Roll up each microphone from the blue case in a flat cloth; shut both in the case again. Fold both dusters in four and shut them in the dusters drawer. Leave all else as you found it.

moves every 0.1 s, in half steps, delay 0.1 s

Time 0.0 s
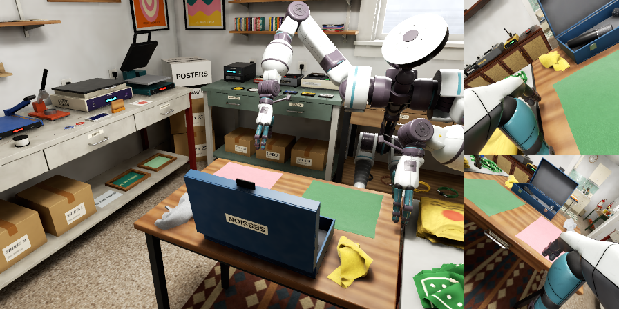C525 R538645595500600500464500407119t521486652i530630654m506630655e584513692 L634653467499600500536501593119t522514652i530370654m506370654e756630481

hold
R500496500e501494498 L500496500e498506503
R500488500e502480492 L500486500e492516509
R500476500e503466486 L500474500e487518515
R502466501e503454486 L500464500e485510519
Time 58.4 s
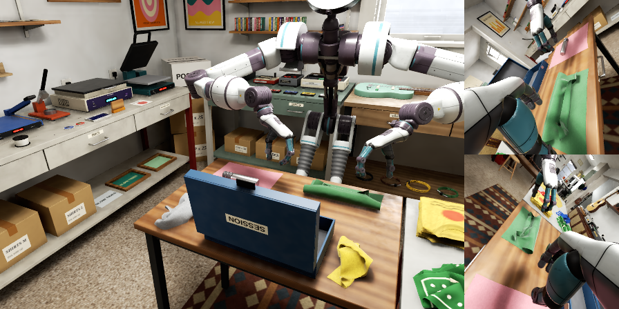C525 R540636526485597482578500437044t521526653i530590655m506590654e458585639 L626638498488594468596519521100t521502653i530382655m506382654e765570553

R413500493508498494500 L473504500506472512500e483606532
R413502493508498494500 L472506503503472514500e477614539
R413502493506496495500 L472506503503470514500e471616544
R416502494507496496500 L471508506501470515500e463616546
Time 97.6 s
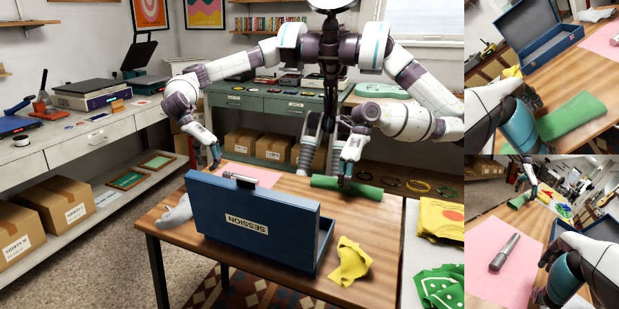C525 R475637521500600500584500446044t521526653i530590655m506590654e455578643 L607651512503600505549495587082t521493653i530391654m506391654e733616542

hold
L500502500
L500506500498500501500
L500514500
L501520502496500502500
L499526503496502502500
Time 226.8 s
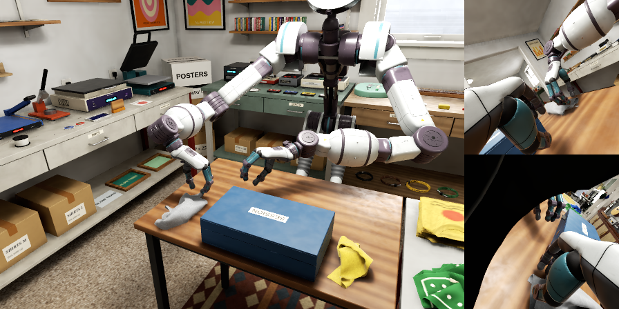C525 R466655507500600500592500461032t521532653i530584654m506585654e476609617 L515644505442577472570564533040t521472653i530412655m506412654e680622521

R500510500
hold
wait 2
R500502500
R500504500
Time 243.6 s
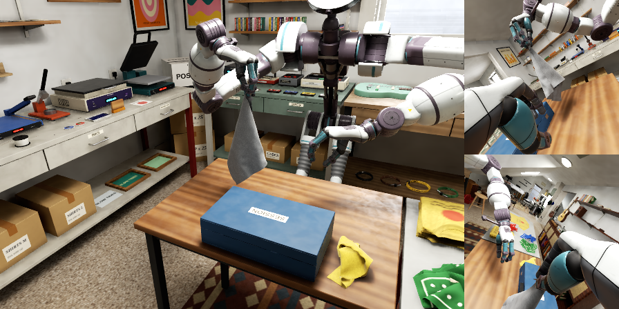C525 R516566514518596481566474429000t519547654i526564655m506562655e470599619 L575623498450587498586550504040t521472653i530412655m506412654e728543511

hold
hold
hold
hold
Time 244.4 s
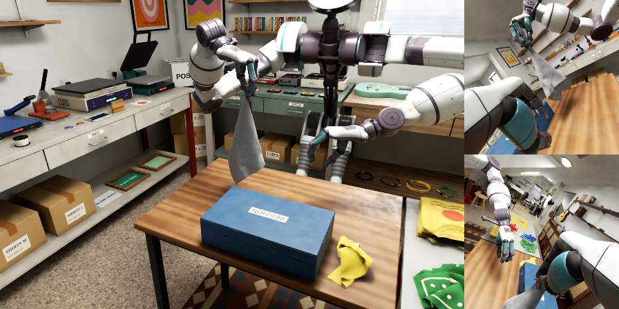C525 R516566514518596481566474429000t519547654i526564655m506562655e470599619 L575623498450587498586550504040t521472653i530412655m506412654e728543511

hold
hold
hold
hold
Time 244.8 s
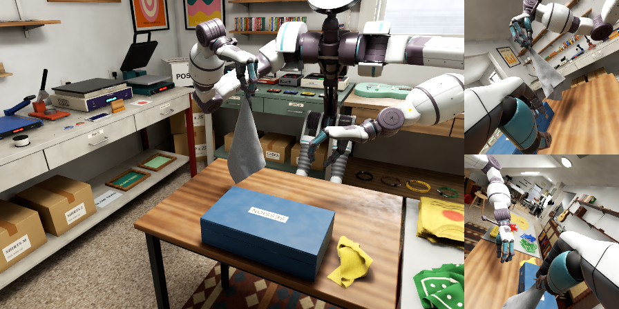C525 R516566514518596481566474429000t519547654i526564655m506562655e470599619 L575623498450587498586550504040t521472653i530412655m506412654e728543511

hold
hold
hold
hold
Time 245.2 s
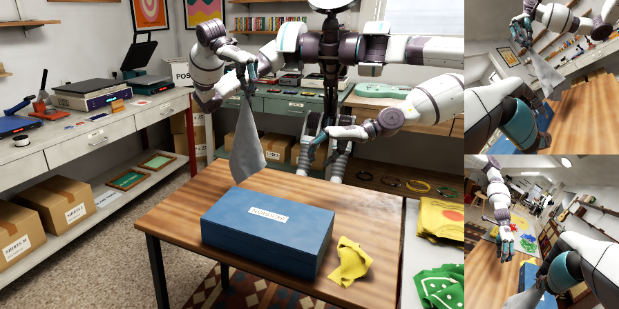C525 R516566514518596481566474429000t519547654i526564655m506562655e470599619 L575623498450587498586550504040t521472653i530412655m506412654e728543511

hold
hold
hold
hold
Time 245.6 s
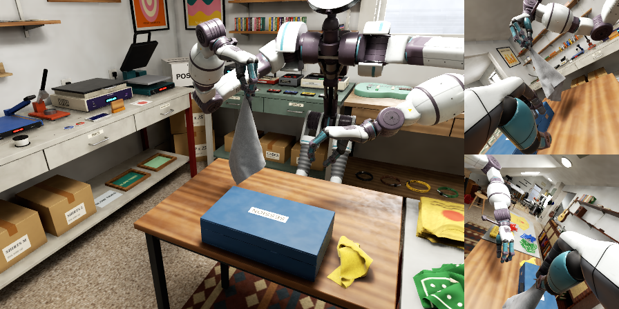C525 R516566514518596481566474429000t519547654i526564655m506562655e470599619 L575623498450587498586550504040t521472653i530412655m506412654e728543511

hold
hold
hold
hold
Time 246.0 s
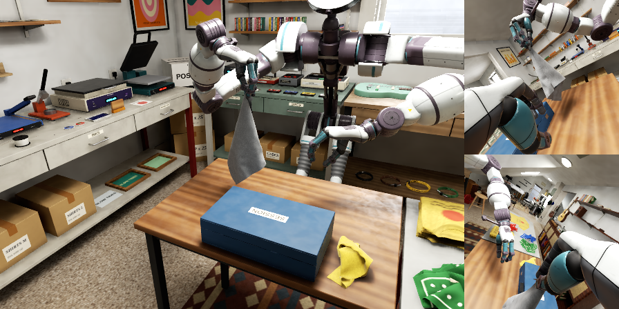C525 R516566514518596481566474429000t519547654i526564655m506562655e470599619 L575623498450587498586550504040t521472653i530412655m506412654e728543511

hold
hold
hold
hold
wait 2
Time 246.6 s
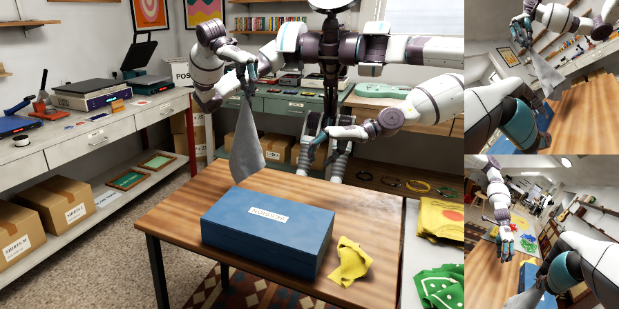C525 R516566514518596481566474429000t519547654i526564655m506562655e470599619 L575623498450587498586550504040t521472653i530412655m506412654e728543511

hold
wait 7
R500496500 L499498498504500500500t500503500i500496500m500497500
R503494501 L496496497509500500500t500507500i500493500m500493500
R504486500 L491494496515498499500t500509500i500491500m500491500
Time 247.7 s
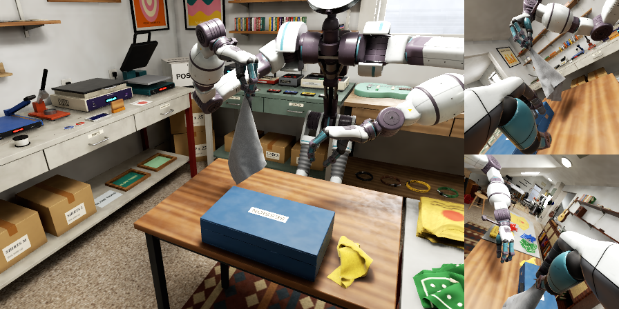C525 R516566514518596481566474429000t519547654i526564655m506562655e470599619 L575623498450587498586550505042t521473653i530411655m506411655e727542511

R506482499 L488492495522498500500t500507500
R506474499 L486488494528496501500
R507474501 L485488492532496501500e468462485
R509472500 L485488492534496500500e458464484
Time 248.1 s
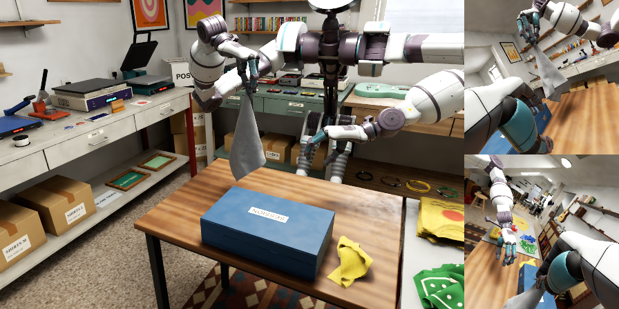C525 R517563514518596481566474429000t519547654i526564655m506562655e470597617 L573621497449586510586549513059t521482653i530403655m506402655e722535508

R509472500 L484486490537496501500e460462484
R509468500 L484484490535494502500
R509474500 L485492492534494500500e467484488
R510466497 L483484493534496500500e475490490
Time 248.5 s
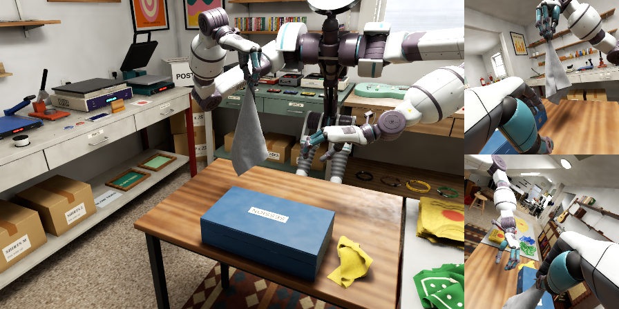C525 R518558514518597481566474429000t519547654i526564655m506562655e469594614 L570618496448580529585545527059t521482653i530402655m506402655e714529505

R509472500 L483488493534496500500e477500490
R509478500 L486496494535494502500e484512490
R508472498 L483490493536494504500e489516492
R508468498 L483488493534494505500e492528493
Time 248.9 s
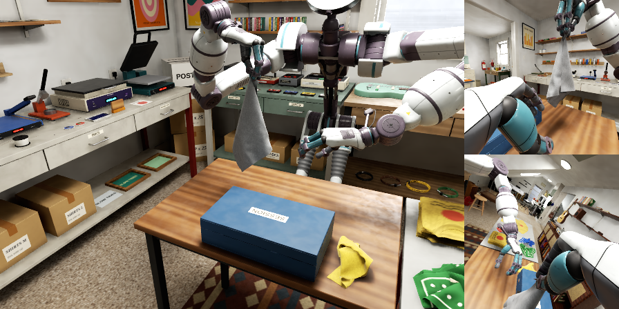C525 R520552514518597481565474429000t519547654i526564655m506562655e469591611 L567615496446571545584538540059t521482653i530402655m506402655e710528503

R509470500 L484492495532494506500e497536495
R510472502 L482496496531494509500e502550495
R510474502 L480498497531494511500e502560495
R508474498 L480502497531492513500
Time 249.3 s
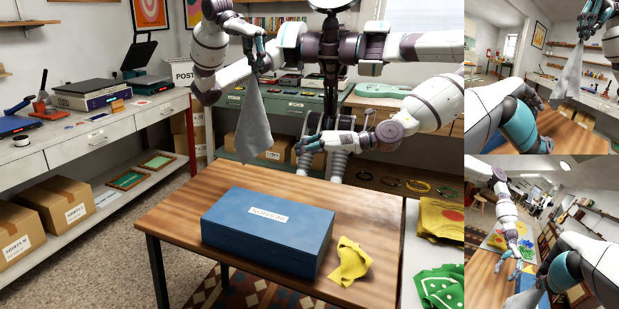C525 R522545514517596480566474429000t519547654i526564655m506562655e470586608 L563612495442557558581531551059t521482653i530402655m506402655e708534502

R510466497500500500500 L479496495531492516500
R511472499 L478502500529490517500
R510472502 L477504503529490517500
R507470501 L477504503528490519500
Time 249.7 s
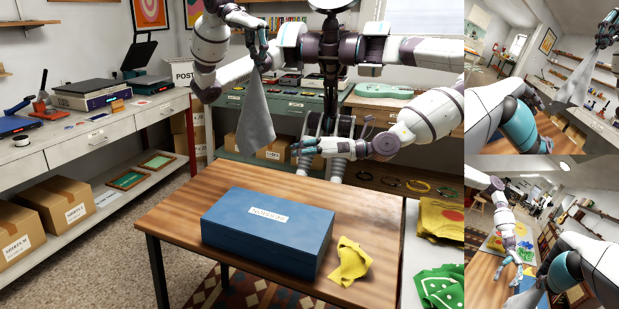C525 R524540514517597481566474429000t519547654i526564655m506562655e470582604 L558612495434538565575526560060t521482653i530402655m506402655e707545501

R509470500 L474506502529490521500
R508472498 L474508502529488521500
R508472498 L474506502528488519500
R509472500 L474506502528488519500
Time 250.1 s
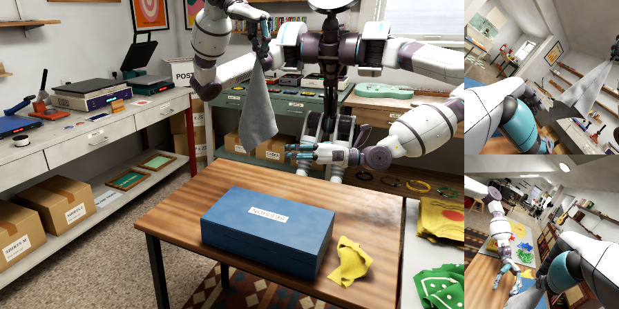C525 R526534514517597481566474429000t519547654i526564655m506562655e470578602 L553611495427515566568523570060t521482653i530402655m506402655e706559501

R510470502 L472504503529488521500
R509472500 L473506505529488521500e478562505
R509470500 L473504505529490521500e476558506
R509472500 L472504503526490520500e474558507
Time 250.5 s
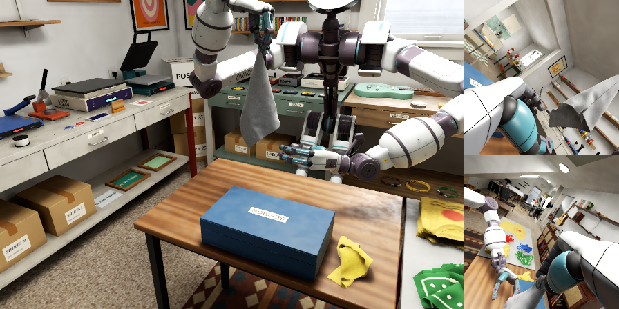C525 R527528514517597481565474429000t519547654i526564655m506562655e471574599 L548611495421493561560517578060t521482653i530402655m506402655e703571502

R509472500 L473506505528490519500e473562509
R508472498 L473506505528488519500e473562509
R509472500 L471504506528488519500e470560511
R509476500 L473506505525490518500e470556511
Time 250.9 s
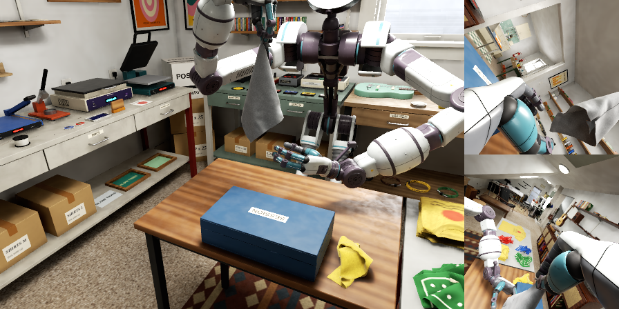C525 R529522514517597481565474429000t519547654i526564655m506562655e471570596 L542611496420471553552509585060t521482653i530402655m506402655e697582503

R507476501 L476502506522492516500e472546510
R504484500 L484504504517494511500e480534508
R503490501 L490500503511496508500e487522505
R502494499 Le495510503
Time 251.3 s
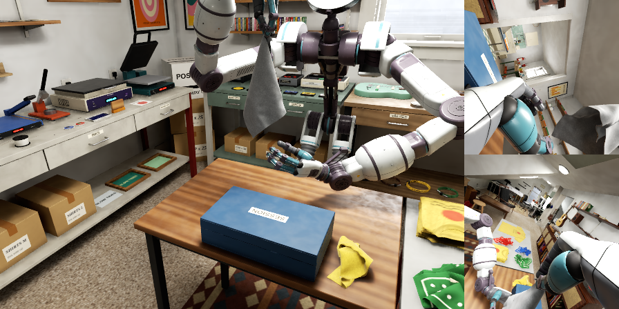C525 R530518514517597481565474429000t519547654i526564655m506562655e472566594 L538611496421455543547502588060t521482653i530402655m506402655e692592505

L498500501503498501500
R500498500
hold
hold
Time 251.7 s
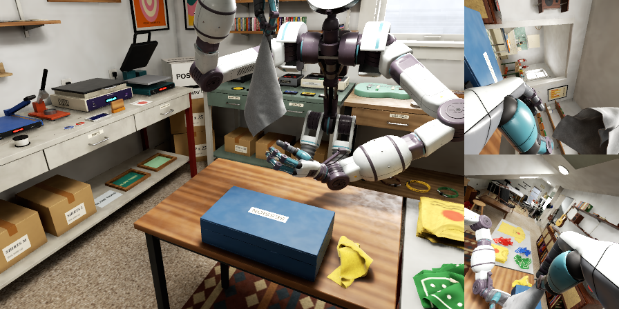C525 R531518514517597481565474429000t519547654i526564655m506562655e472566593 L537611496422453540546500589060t521482653i530402655m506402655e691593505

hold
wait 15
L498500501500504500500t500495500i500504500m500504500
L493498499501508502500t500496500i500502500m500501500
L486496498502514504500t501489499i500507499m500503499
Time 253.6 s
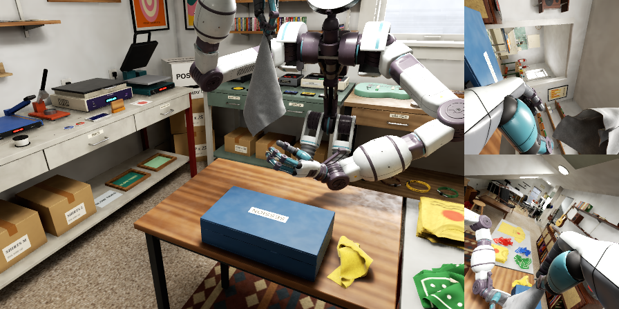C525 R531518514517597481565474429000t519547654i526564655m506563655e472566593 L537611496422453541547500589058t521481653i530403655m506403655e691593505

L480494497503520505500t500498500i500502500m500502500
L476494497505526504500t500495500i500505500m500503500
L473494496505528504500t499503500i500499500m500501500e447472480
L470492498505530506500t500503500
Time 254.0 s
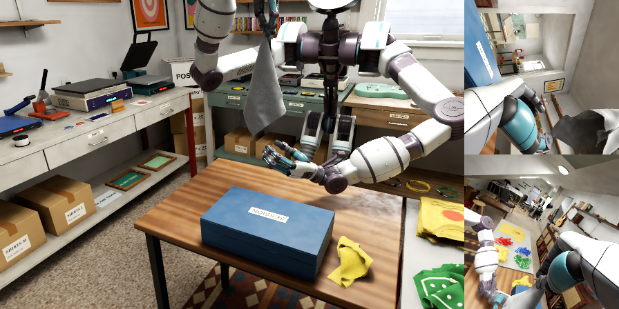C525 R531518514517597481565474429000t519547654i526564655m506563655e472566593 L534610496429450550558500582047t522474653i530408655m506406654e685590503

L470492498505530506500
L470494498505530504500
L470490499505528504500
L473488505504522503500
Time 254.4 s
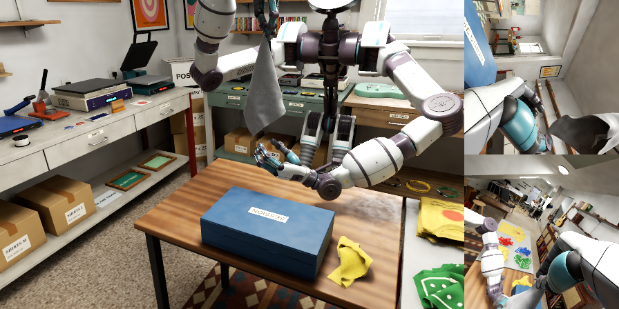C525 R531518514517597481565474429000t519547654i526564655m506563655e472566593 L529608496443445561573500568050t522477653i530407654m506407654e673586500

L477484512504516503500
L480482517
L481480524
L482478525500500500500e494490497
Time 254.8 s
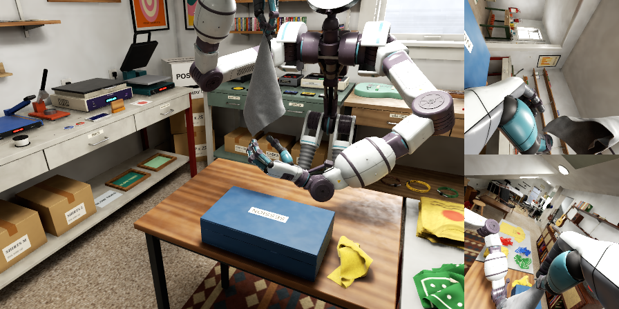C525 R531518514517597481565474429000t519547654i526564655m506563655e472566593 L524605498452443567581500558050t522477653i530407654m506407654e665584499

L483478524
L484480522
L487484518
L490488512
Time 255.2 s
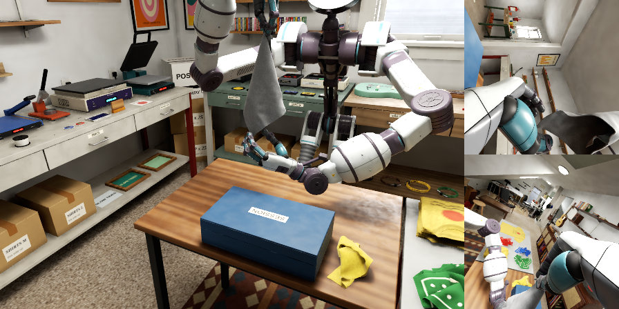C525 R531518514517597481565474429000t519547654i526564655m506563655e472566593 L520601503452443567581500558050t522477653i530407654m506407654e664583498

L493492508
hold
hold
hold
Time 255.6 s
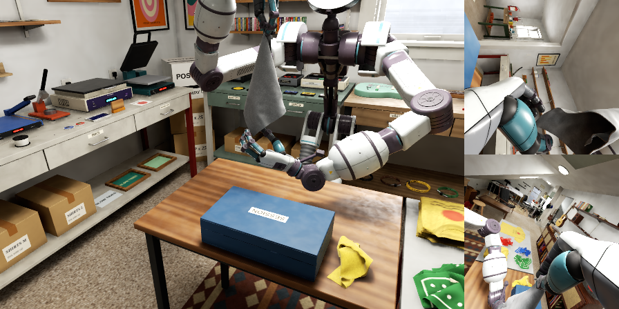C525 R531518514517597481565474429000t519547654i526564655m506563655e472566593 L519599505452443567581500558050t522477653i530407654m506407654e664583498

Lt500499500i500501500m500501500
Lt500495500i500504500m500504500
hold
Lt500496500i500504500m500504500
Lt500497500i500504500m500504500
Lt500497500i500504500m500504500
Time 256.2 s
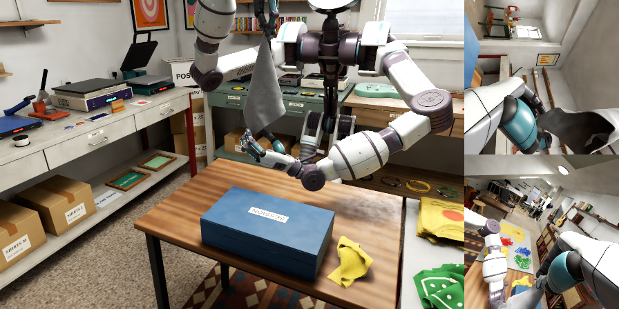C525 R531518514517597481565474429000t519547654i526564655m506563655e472566593 L519599505452443567581500558041t522473653i530411654m506411654e664583498

Lt500497500i500504500m500504500
Lt500497500i500504500m500504500
Lt499497500i500504500m500504500
Lt499497500i500504500m500504500
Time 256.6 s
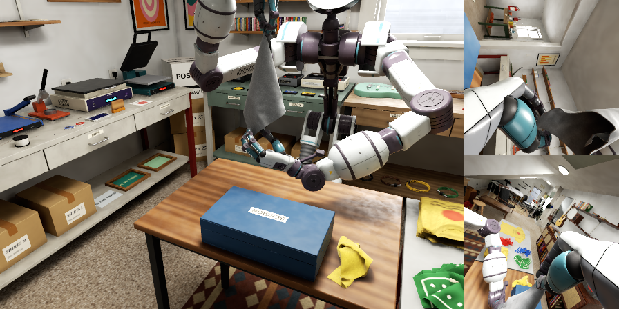C525 R531518514517597481565474429000t519547654i526564655m506563655e472566593 L519599505452443566581500558033t522469653i530416654m506416654e664583498

Lt500496500i500504500m500504500
Lt500496500i500504500m500504500
Lt500496500i500504500m500504500
Lt500496500i500505500m500504500
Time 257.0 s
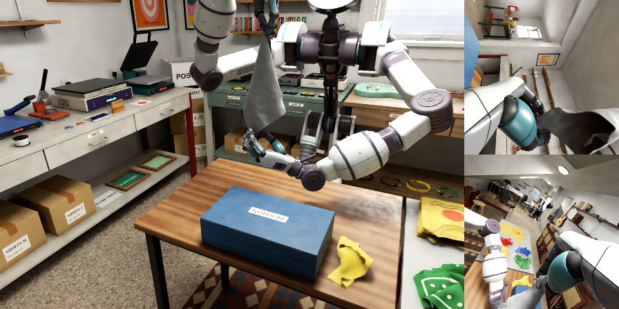C525 R531518514517597481565474429000t519547654i526564655m506563655e472566593 L519599505452443566581500558023t521465653i530422654m506421654e664583498

Lt500496500i500505500m500504500
Lt500496500i500505500m500504500
Lt500496500i500505500m500504500
Lt500496500i500505500m500504500
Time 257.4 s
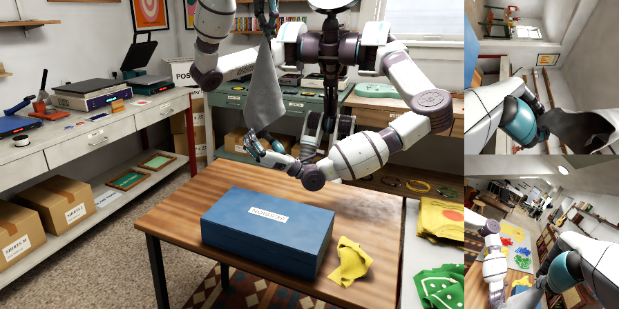C525 R531518514517597481565474429000t519547654i526564655m506563655e472566593 L519599505452443567581500558013t522460653i530428655m506426654e664583498

Lt500496500i500505500m500504500
Lt500496500i500505500m500504500
Lt500496500m500504500
Lt500496500i500504500m500505500
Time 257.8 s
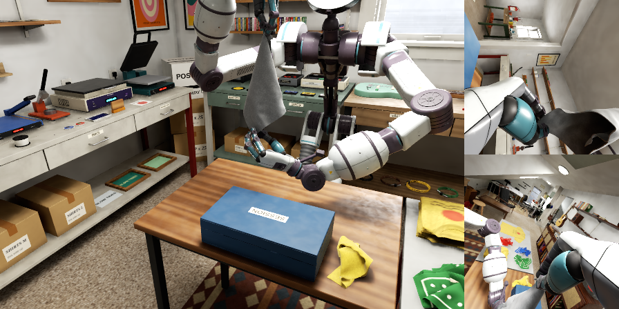C525 R531518514517597481565474429000t519547654i526564655m506563655e472566593 L519599505452443566581500558002t522455653i530434655m506431654e664583498

Lt500496500i500505499m500505500
Lt500495500m500505500
Lt500494500m500504500
Lt501493498i500507498m500501499
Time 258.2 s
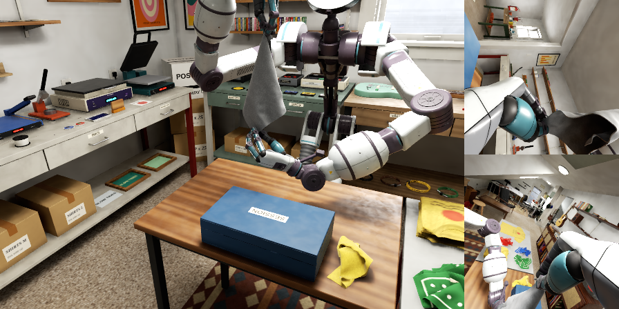C525 R531518514517597481565474429000t519547654i526564655m506563655e472566593 L519599505452443566581500558000t521454654i530436655m506437655e664583498

Lt502483494i499513495m500505497
Lt503474490i498519493m501508496
Lt503473489i498519492m501509496
hold
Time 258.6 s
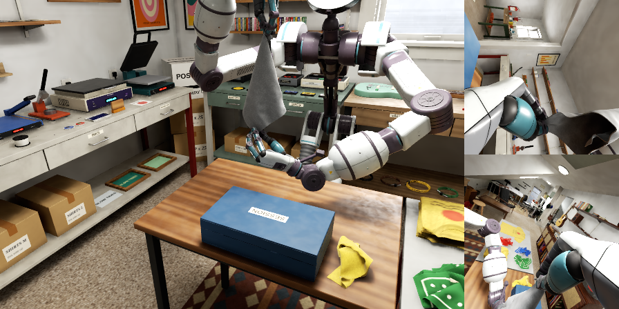C525 R531518514517597481565474429000t519547654i526564655m506563655e472566593 L519599505452443567581500558000t520453654i529437655m506438654e664583498

hold
hold
hold
hold
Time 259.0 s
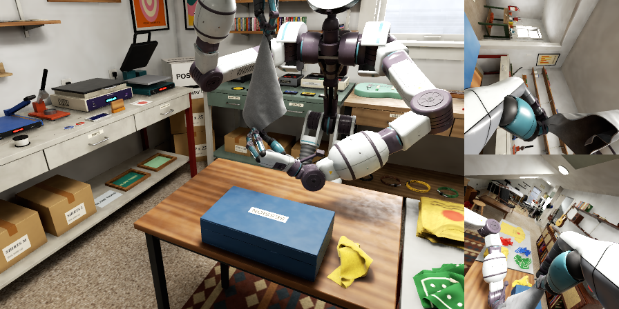C525 R531518514517597481565474429000t519547654i526564655m506563655e472566593 L519599505452443567581500558000t521453654i530437655m506438654e664583498

hold
hold
hold
hold
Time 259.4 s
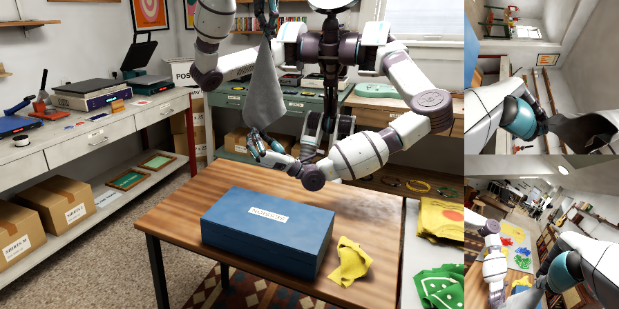C525 R531518514517597481565474429000t519547654i526564655m506563655e472566593 L519599505452443567581500558000t521453654i530437655m506439654e664583498

hold
hold
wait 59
R491500505 L498498501497498499500
R479500511 L496498505495496498500
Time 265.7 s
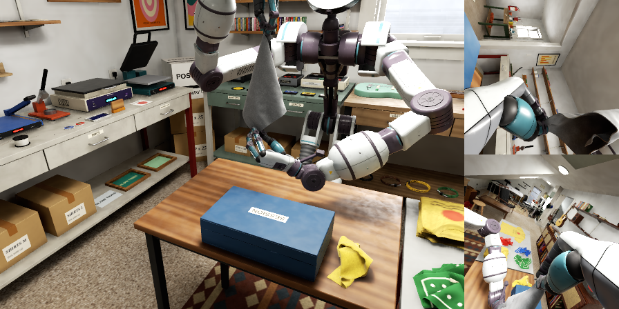C525 R531518514517597481565474429000t519547654i526564655m506563655e472566593 L519599505452443567581500558000t521453654i530437655m506439655e664583498

R457502522499500498500 L492496506487494496500
R440502531 L487494509481492494500
R422506540498498496500 L485490510478490491500
R415510544496498497500 L482490514474488489500
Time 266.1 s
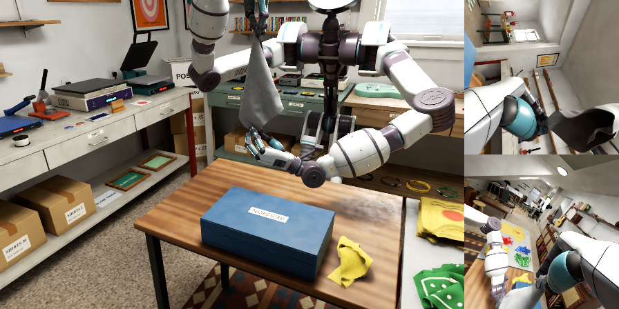C525 R522518518518596480565473429000t519547654i526564655m506563655e469567598 L517599506447451569578503562000t521453654i530437655m506439655e665581498

R412516543496498497500 L484492513469488489500e512474494
R416516543 L486490512469488489500e510474493
R420522541499500498500 L488492508470488491500e515476494
R424526539498500496500 L491492509469488489500
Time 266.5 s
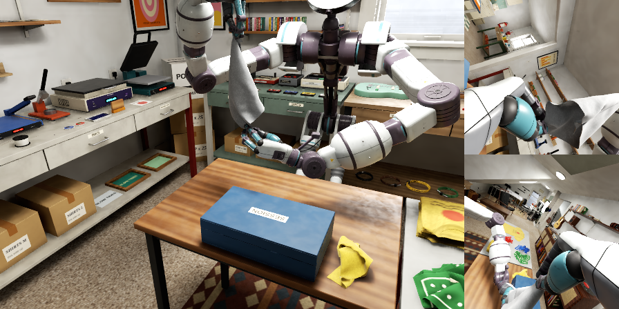C525 R504521527520595478566470431000t519547654i526564655m506563655e464572610 L513598509438469572573510567000t521453654i530437655m506438655e667577497

R427528538 L491492509468490490500
R429530537499498498500 L491492509468492490500
R432534533499498498500 L495494507468492490500
R435538531496498497500 L497490506468492490500
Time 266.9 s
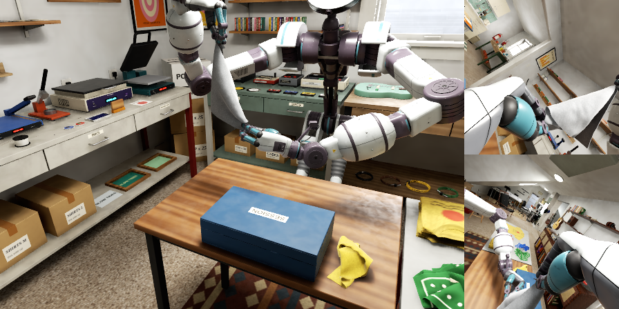C525 R490527534523594476565467432000t519547654i526564655m506563655e461577621 L511597511432490572570520569000t521453654i530437655m506438655e670573496

R440542529 L498492505468492490500
R445542528499500498500 L498492505468494490500
R448544527499500498500 L500494504467494488500
R452548525498500496500 L502492504465494489500e517482498
